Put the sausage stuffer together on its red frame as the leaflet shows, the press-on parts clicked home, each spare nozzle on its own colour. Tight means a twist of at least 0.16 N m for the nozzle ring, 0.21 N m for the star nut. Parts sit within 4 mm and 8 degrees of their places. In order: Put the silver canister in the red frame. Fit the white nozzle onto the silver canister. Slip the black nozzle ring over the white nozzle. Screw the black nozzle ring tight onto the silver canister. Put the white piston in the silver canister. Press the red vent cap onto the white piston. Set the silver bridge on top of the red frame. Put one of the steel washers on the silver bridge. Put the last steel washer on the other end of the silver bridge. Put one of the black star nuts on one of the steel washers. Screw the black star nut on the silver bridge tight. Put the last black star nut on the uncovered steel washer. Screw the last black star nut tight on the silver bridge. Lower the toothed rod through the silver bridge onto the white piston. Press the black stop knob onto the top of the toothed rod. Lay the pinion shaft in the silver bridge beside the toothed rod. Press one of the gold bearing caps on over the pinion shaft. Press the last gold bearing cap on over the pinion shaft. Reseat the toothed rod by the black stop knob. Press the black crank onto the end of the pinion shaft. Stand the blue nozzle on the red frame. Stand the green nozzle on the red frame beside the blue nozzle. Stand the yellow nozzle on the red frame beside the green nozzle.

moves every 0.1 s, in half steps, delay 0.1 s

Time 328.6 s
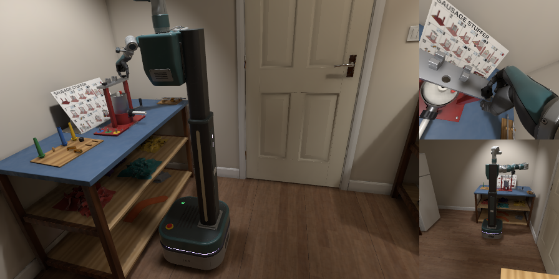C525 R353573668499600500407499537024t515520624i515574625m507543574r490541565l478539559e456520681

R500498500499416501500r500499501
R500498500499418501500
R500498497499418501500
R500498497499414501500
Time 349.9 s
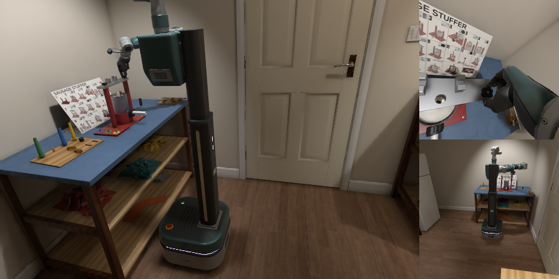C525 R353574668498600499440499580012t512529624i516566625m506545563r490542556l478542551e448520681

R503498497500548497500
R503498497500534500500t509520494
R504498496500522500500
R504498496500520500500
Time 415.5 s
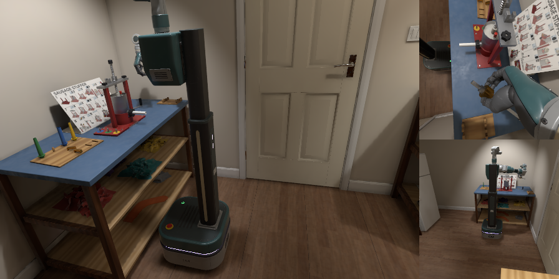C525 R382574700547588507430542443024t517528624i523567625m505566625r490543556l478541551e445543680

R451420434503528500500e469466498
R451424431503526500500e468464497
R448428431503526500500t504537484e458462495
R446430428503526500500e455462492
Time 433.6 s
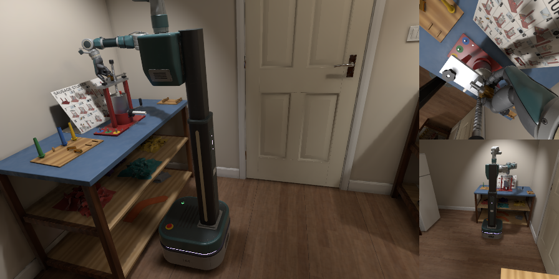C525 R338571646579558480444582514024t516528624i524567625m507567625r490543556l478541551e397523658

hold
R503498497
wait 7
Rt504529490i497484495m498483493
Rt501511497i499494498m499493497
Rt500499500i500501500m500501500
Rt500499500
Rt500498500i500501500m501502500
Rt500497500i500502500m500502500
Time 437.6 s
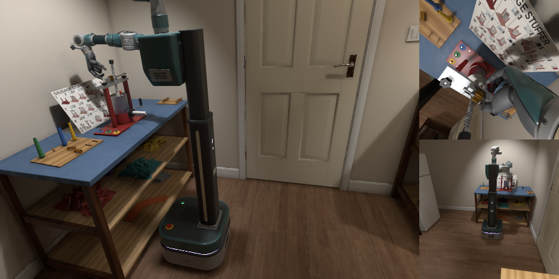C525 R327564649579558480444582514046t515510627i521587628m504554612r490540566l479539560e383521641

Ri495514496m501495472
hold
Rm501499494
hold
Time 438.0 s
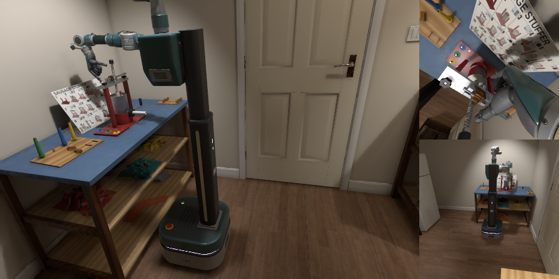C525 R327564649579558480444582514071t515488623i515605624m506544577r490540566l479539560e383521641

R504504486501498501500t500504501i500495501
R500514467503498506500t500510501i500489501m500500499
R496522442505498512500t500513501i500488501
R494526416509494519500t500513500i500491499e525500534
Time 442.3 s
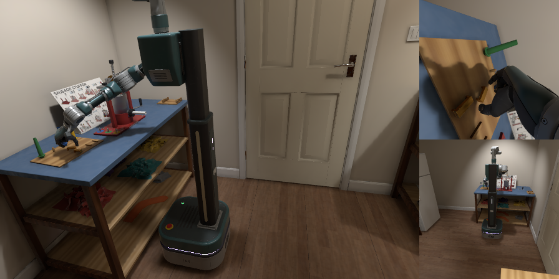C525 R303639548496591540401500490037t515511624i515582625m506544574r490540566l479539560e381570593

R503510506
R501502501
hold
Rt500503500i500497500
Rt500505500i500495500
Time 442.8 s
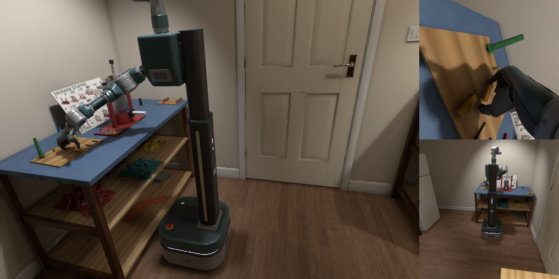C525 R303643549496591540401500490037t515511624i515582625m506544574r490540566l479539560e382572593

Rt500505500i500495500
Rt500504500i500495500
Rt500504500i500495500
Rt500504500i500495500
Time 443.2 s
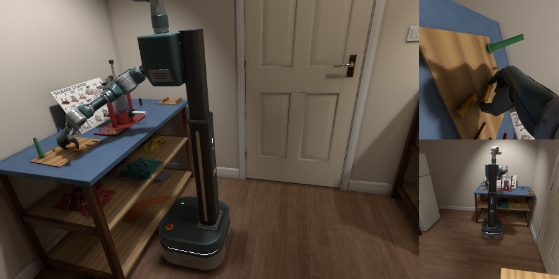C525 R303643549496591540401500490028t515517624i515576625m506544574r490540566l479539560e382572593

Rt500504500i500496500
Rt500504500i500501500
Rt501513497i502487497m500500499r500500499l500500499
Rt502527492i503472492m500500497r500500497l500500497
Rt503537486i505461485l501500497
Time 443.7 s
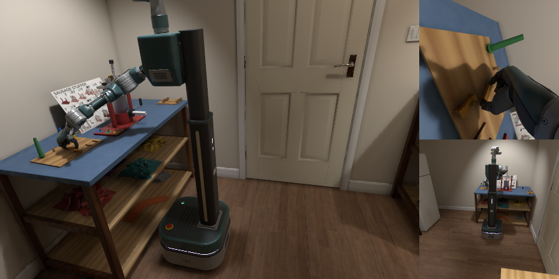C525 R303643549496591540401500490022t515521624i516573625m506544573r490540565l478539559e382572593

Ri505463485m500500497r500500497
Rt504538486i506462484m500500497r500500497l501501498
Rm500500497l501500498
Rm500500497r500500497l500500498
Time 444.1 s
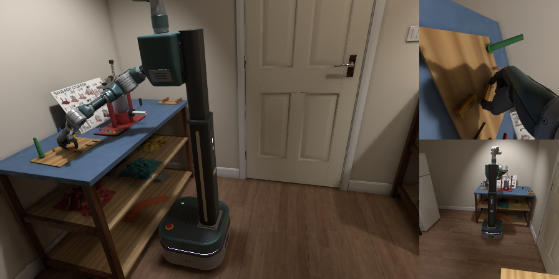C525 R303643549495591540401500490021t514522624i516572625m506544569r490540562l479540556e382572593

R503496500m500500497r500500497l500500498
R503474503
R502448509m500500497r500501498l500501498
R506426527501500501500
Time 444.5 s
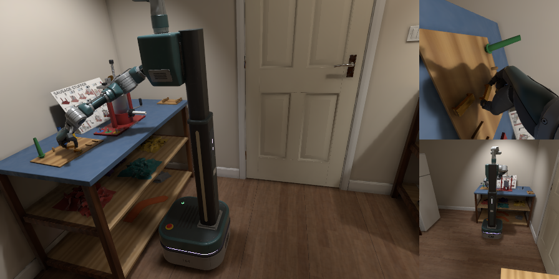C525 R303639550495591540401500489021t515522624i515572625m506544566r490540559l479540553e382572595

R512416549
R514408563500500503500m500501498r499501498l500501499e493464590
R516408569500502503500e497460589
R517410573500504500500e503460584
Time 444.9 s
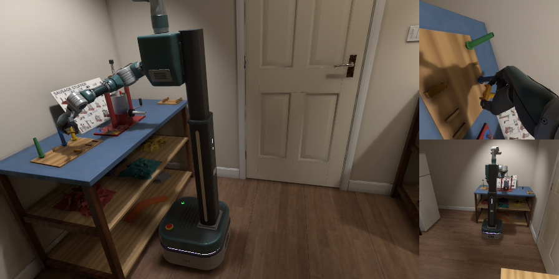C525 R305622560493591540401497489022t515522624i515572625m506545563r490541557l478541552e380566610

R519414575501504499500r500502499l500500499e506458578
R520414576501506499500
R522416575500506500500
R523416576500506500500
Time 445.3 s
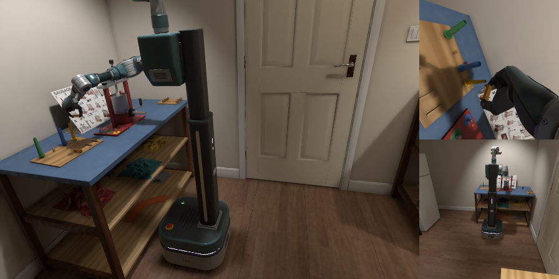C525 R309603576494591541400497493022t515522624i515572625m506545563r490543556l478542551e381557627

R523418576501506501500
R524418578503508500500
R524420578501508499500e527456559
R527420578501510499500e530458557
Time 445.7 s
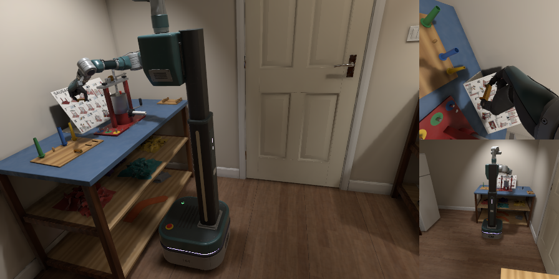C525 R314586593495591542400496497022t515522624i515572625m506545563r490543556l478541551e387550642

R530422578500512500500e534460556
R531428579499516499500
R532432584500520497500
R539448588500524497500
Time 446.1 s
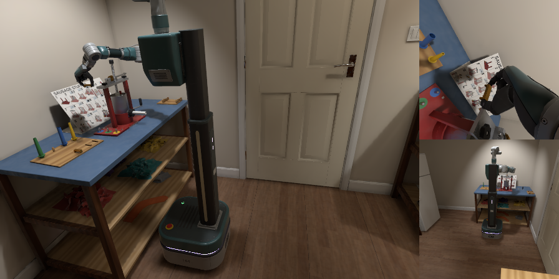C525 R321570611499591541400496507022t515522624i515572625m506545563r490543556l478541551e394542654

R548466592500526497500
R556482589499524496500e557488548
R558492579500518497500e560488546
R552498561500512497500
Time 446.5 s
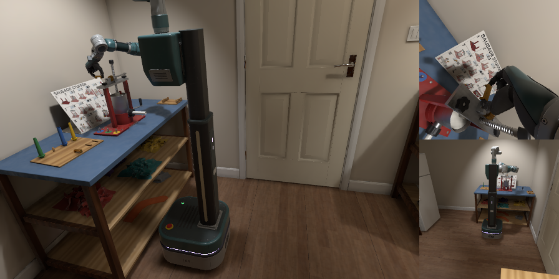C525 R331564630508591540403498524022t515522624i515572625m506545563r490543556l478541551e404538664

R539500540500508497500
R520500519
hold
hold
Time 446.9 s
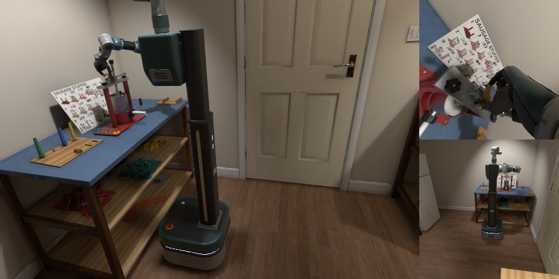C525 R338564638511591539404500528022t515522624i515572625m506545563r490543556l478541551e413537670

hold
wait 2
R502496496
hold
hold
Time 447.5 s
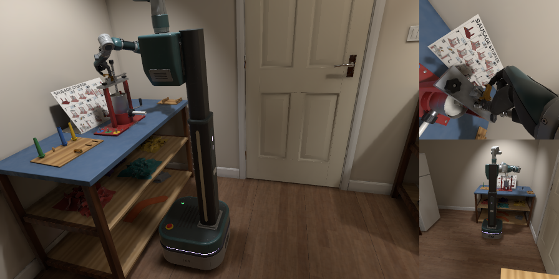C525 R338564638511591539404500528022t515522624i515572625m506545563r490543556l478541551e413537670

R502498496
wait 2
R502500496501500501500
R502504496
R502508496501500501500
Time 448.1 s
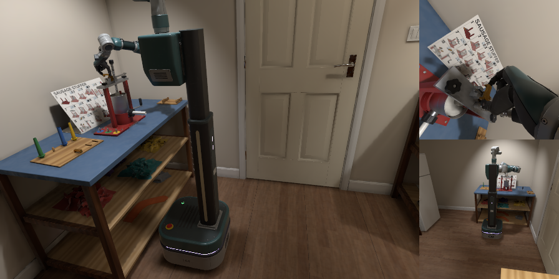C525 R338564638511591540404499528022t515522624i515572625m506545563r490543556l478541551e413537670

R503510497
R503510497
R501508499
R500508497
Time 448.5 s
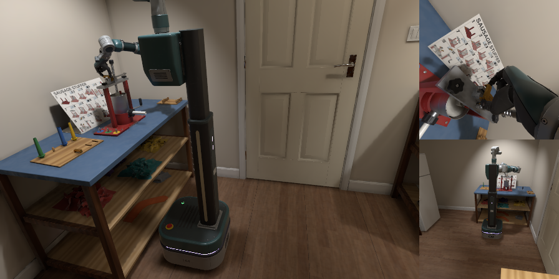C525 R338567638510591540404498528022t515522624i515572625m506545563r490543556l478541551e413538670

R500508497
R502510496
R503510497
R503508497
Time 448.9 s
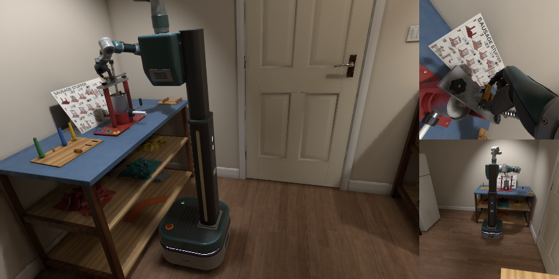C525 R338569638510591540404498528022t515522624i515572625m506545563r490543556l478541551e414539670

R502508496
R502512496
R503516497
R501516499t507538486i506462485
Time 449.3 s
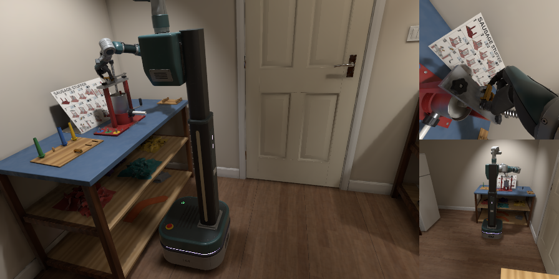C525 R338570638510591540404498528021t513522624i515572625m506545563r490543556l478541551e414540670

R500498497500500500500
hold
hold
R502502496
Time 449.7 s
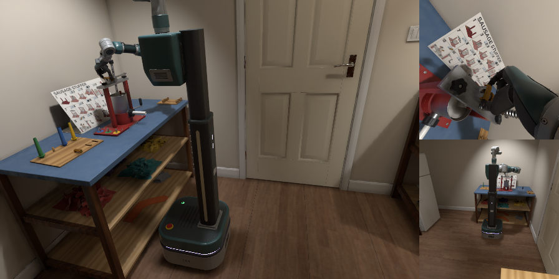C525 R337569638510591540404498529022t514522624i516572625m506545563r490543556l478541551e414540670

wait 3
R502500496501500499500
R502498496
R502496496
hold
R502494496
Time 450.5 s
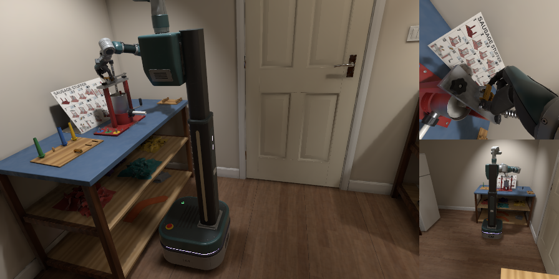C525 R338569638510591541404498528022t515522624i516572625m506545563r490543556l478541551e413540670

R503492494
hold
R502492496
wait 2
R502498496
hold
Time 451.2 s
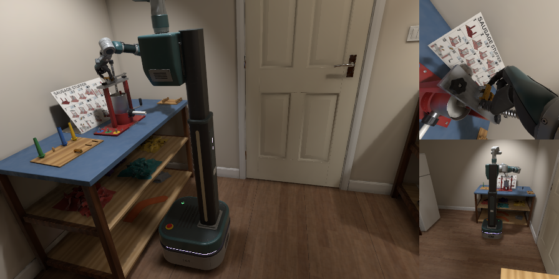C525 R338569638510591541404498528022t515522624i516572625m506545563r490543556l478541551e414540670

hold
hold
Rt506538485
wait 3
R502498496t505533489i504467488
Rt502514497i501485497
Rt500499500i499500500
Ri499501500
Rt500499500i500501500
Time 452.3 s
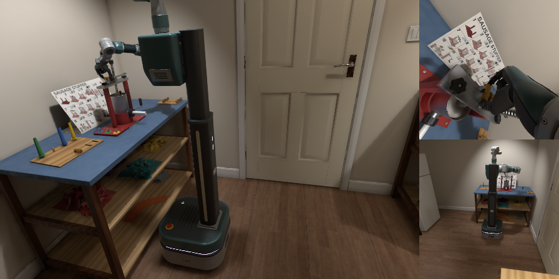C525 R338569638510591541404498528023t515521624i516573626m506545563r490543556l478541551e414540670

Rt500499500i500502500
Rt500496500i500504500m500500501
R501500499t500491500i500508500m500499505r500499502l500499501
Rt500494500i499506500m500498507r500498506l501498505
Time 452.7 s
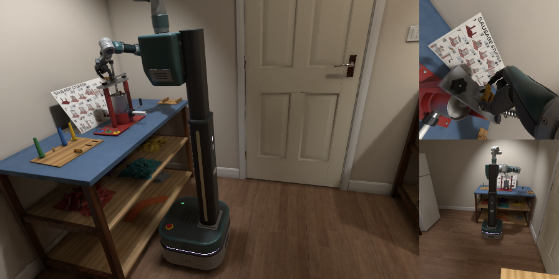C525 R338569638510591541404498528029t515517625i516577626m506545563r490543556l478541551e414540670

Ri499502500m500498508r500498504l501499504
R503496497t500499500i499500500m500500506r500498506l501499506
R501478489t500499500m500501504r500499505
R496456477497500500500i500501500l500499504
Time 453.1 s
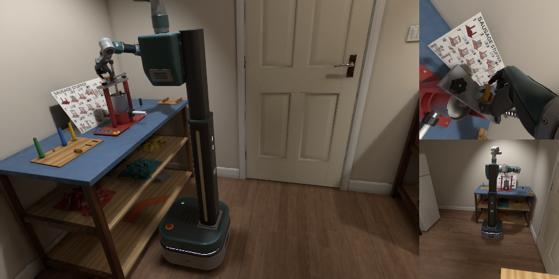C525 R338569638510591541404498529035t515512625i515581626m506543572r490540562l479539557e414540670

R492452461487498504500m500500501r500500502l500500502
R493464450475496509500m500500501r500500501
R491488430464494511500r500500501
R489514413458494511500
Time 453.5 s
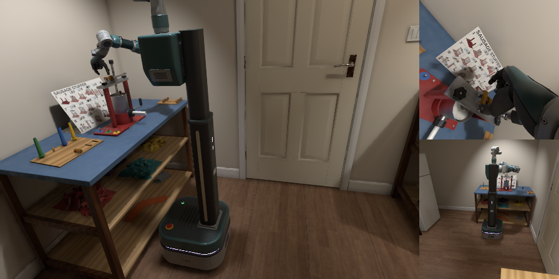C525 R336560629506595529404498527036t515512625i515582626m506544574r490540565l478539559e410538668

R485536403457494512500e491538487
R484548401458496511500
R485556406463496509500
R485560409466496510500
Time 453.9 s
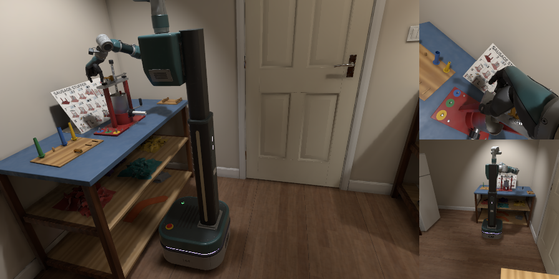C525 R332568608498600499403499524036t515512625i515582626m506544574r490540566l478539560e408545665

R485566411470498508500
R485572414471498507500
R486578416476500506500
R487582420478500506500e499558466
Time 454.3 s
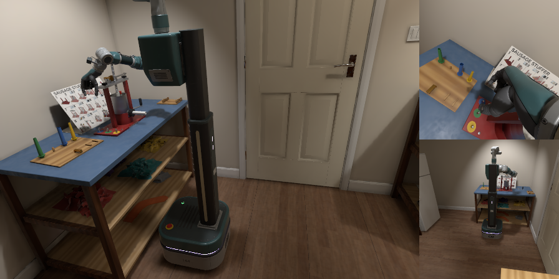C525 R328583589494597477402499522036t515512625i515582626m506544574r490540566l478539560e406558659

R487584423481500506500e499556463
R487586426483502505500e498558459
R488586427487502504500
R487588429489502502500
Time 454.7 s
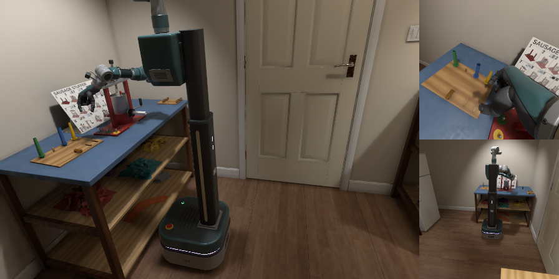C525 R325601573491593464403499523036t515512625i515582626m506544574r490540566l478539560e405571651

R485588427491504502500
R484588426494504503500
R484582426496504501500e491540433
R484576428496504501500e488532433
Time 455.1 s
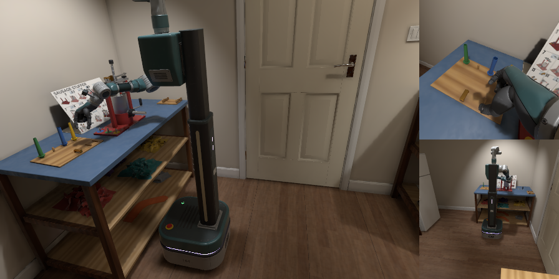C525 R321619557489590459403500525036t515512625i515582626m506544574r490540566l478539560e404583638

R483560440499504501500
R487542455
R493522474
hold
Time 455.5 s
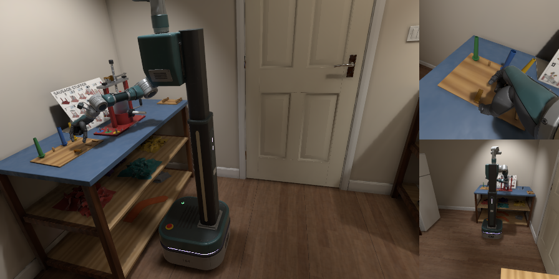C525 R318631546489590458404501527036t515512625i515582626m506544574r490540566l478539560e401588625

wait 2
R501500499
hold
R500500497
R499502499
